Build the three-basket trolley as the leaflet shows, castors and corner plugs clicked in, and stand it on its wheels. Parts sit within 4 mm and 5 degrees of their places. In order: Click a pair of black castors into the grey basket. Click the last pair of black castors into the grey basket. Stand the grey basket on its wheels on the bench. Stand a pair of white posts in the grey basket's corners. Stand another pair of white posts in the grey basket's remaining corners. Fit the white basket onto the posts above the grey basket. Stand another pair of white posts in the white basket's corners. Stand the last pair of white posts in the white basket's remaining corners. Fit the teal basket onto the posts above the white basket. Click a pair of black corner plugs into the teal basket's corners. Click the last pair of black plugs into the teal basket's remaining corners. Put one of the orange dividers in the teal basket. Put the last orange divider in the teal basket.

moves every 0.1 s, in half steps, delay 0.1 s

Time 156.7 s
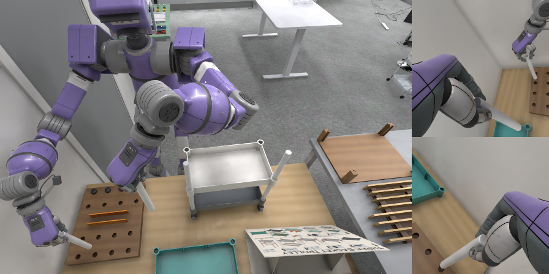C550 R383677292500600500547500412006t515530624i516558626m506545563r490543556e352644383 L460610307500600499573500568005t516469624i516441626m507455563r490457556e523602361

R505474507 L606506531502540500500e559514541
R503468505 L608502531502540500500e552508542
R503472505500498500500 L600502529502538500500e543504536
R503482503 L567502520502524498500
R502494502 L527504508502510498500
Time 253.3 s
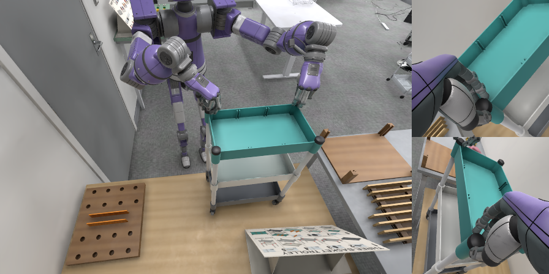C550 R501621383501600499592498461019t515530624i524564625m506563625r490543556e429615426 L583621394500600499523501597018t514472624i524440626m506437625r490457555e580608480

Rt502524491i498488496m500489495 Lt503476492i498512496m500511496
Rt501510497i499495499m500495498 Lt501490497i499505498m500505498
R501518496t500499500i500501500m500501500 L501518496t500501500i500499500m500499500
R501516496t500499500i500502500 L501516496t500501500
R501514496t500499500i500503500m500502500 L500510498t500501500i500498500m500498500
R497498497t500499500i500504501m500503500 L501482506500498500500t500501500i500497500m500496501
R492480500502502502500t500496500i500507501m500505500 L498448518496494501500t500503500i500495500m500494502r500500501
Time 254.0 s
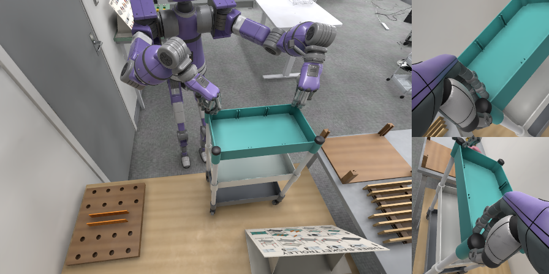C550 R501621383501600499592499461022t515527624i524564624m506564625r490543556e429615425 L583622393500600499523501597022t514475624i524438626m506437623r490457555e580608480

R490460500502504502500t500493500i500510501m500507500r500498505 L493430542485488501500t501506500i500488500m500491501r500502505
R487446503500504500500t500495500i499507500r500499505 L488440567477482501500t501504500i499491500m500494501r500502507e549520576
R480452506500506500500i499502500r500499505 L485460583473480502500t501501500m500497500r500502508
R470460506500508500500r500499506 L484466585472478504500i499500500
R463462502500510502500 L482464584472478504500i500501500r500500504
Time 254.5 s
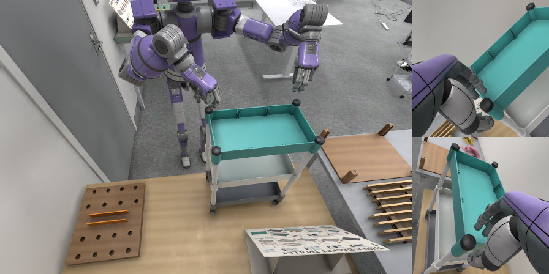C550 R498612384500600500591500458037t515521624i524574625m506572625r490541561e428610425 L581609405500599485511515598037t515480624i523427626m506427625r490459562e588611493

R461466502500512502500 L481466578474480505500r500500502
R473474502 L486478556483486505500
R487490501r500500501 L495492525
R498502498502500500500 L500502502500500502500
hold
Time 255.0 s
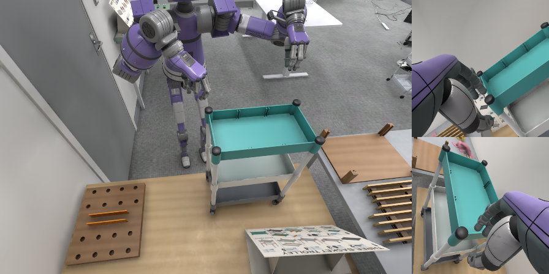C550 R491604385500600499587500451037t515521624i523573625m506572625r490540566e424606424 L577601421502594467497533594036t515479624i523428626m506428625r490460566e595614511

L500502498
hold
hold
hold
R500504498 L500504498
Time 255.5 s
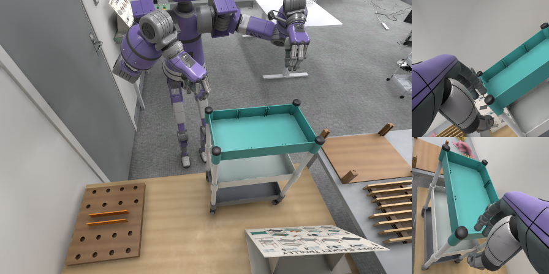C550 R491605384500600500587500451037t515521624i523573625m506572625r490540566e424606424 L577601420501594467497533594036t515479624i523428626m506428625r490460566e595614511

hold
hold
hold
B502499500
B509496500
B519490500
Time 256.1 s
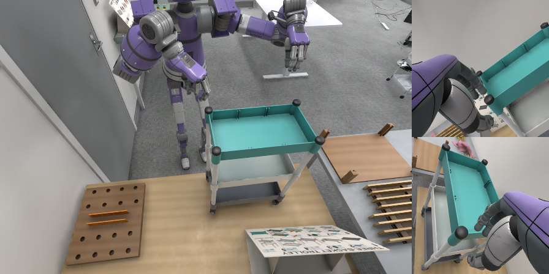C550 R491605384500600500587500451037t515521624i523573625m506572625r490540566e424606424 L577602420501594467497533594036t515479624i523428626m506428625r490460566e595614511

R499504494 B531485500
B542479500
B551476500
B557473499
B559471499
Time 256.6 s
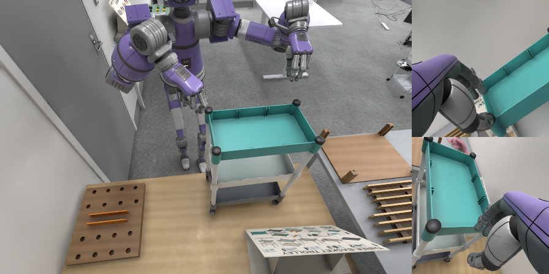C550 R488605366500600500587500451037t515521624i523573625m506572625r490540566e421607405 L574601402501594467497533594036t515479624i523428626m506428625r490460566e592614493

B560470500
B558472500
L500500502 B554474500
B549476500
B540481500
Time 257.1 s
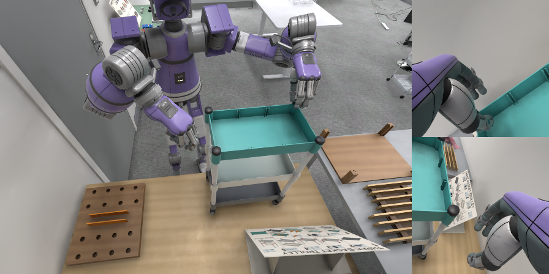C550 R482605332500600500587500451037t515521624i523573625m506572625r490540566e416607373 L569602368501594467497533594036t515479624i523428626m506428625r490460566e587614459

B529486500
B517492500
hold
hold
hold
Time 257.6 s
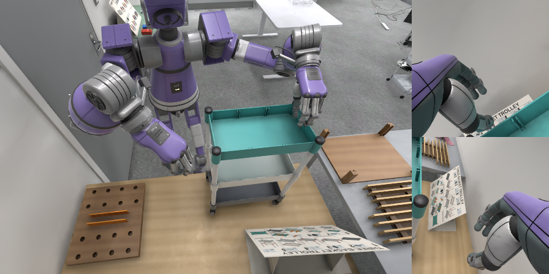C550 R480605317500600500587500451037t515521624i523573625m506572625r490540566e414607358 L567602353501595467497533594036t515479624i523428626m506428625r490460566e584614444

hold
hold
R471538502500508500500 B500500500
R443574508500516500500t500505500i500496500m501496500
R424596511500520500500
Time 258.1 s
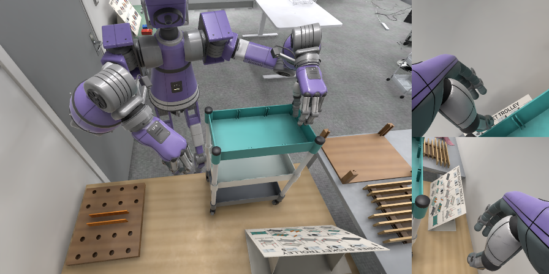C550 R479607318500600500587500450037t515521624i523573625m506572625r490540566e412608358 L567602353501594467497533594036t515479624i523428626m506428625r490460566e585614445

R424592511500520500500i500496500
R427596509502522500500i500499500m499500500
R429596509502520500500t501510498i500496499m499496499r500500498
R427596509500520500500t500501500i501500500m500500501r500500499
R427594509500520500500t501510498i500495499m500495499r500500499
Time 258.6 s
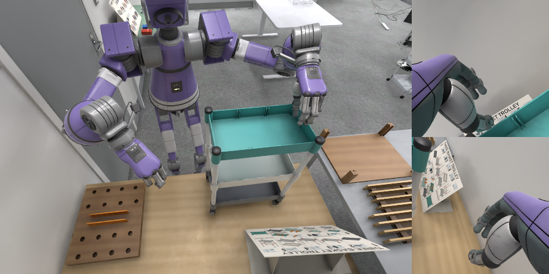C550 R460631320500600500576500435026t515527624i523568625m506568625r490540566e391627367 L567602354501594467497533594036t515479624i523428626m506428625r490460566e585614445

R429592509500520500500t500496501i500501501m500500501r500500501
R429594509502520500500t500503499i499499500m500498499
R427596509502522500500t500494502i500501501m500502501
R429594509500522500500t500496501
R429592509500520500500
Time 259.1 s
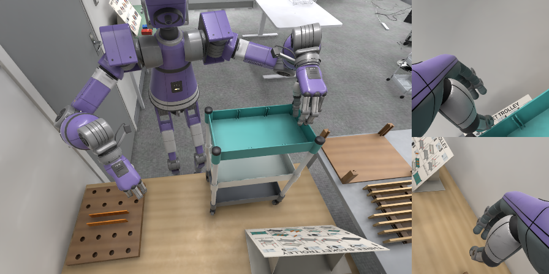C550 R441656323500600500563500422020t515531623i523566625m506566625r490540566e372637384 L567602354501594467497533594036t515479624i523428626m506428625r490460566e585614445

R429594509500520500500
R427594509500520502500
R428594511500520502500
R426596511500520500500
R429592509500520500500
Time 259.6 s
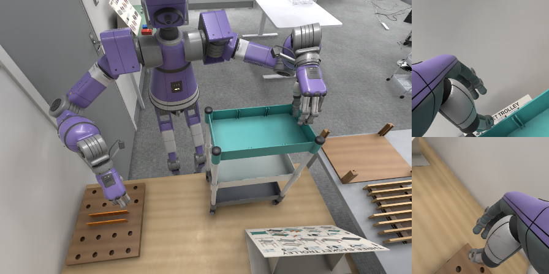C550 R423680325500600500548500412025t515527624i524566626m506567625r490540566e359638400 L567602354501594467497533594036t515479624i523428626m506428625r490460566e585614445

R427596509500520500500
R429592509500520500500
R426596511500522502500
R429592509500522502500
R429594509500520500500
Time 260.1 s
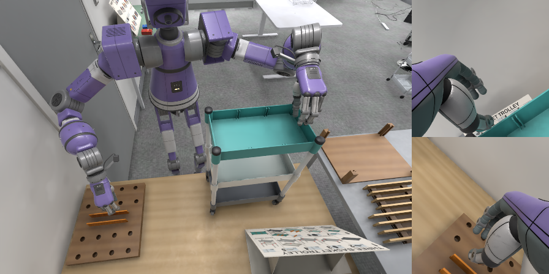C550 R404704328500600500531500405025t515527624i524566626m506567625r490540566e355640411 L567602354501594467497533594036t515479624i523428626m506428625r490460566e585614445

R427594509500520500500
R428594511500520502500
R432590510500520502500
R458556507
R483520503
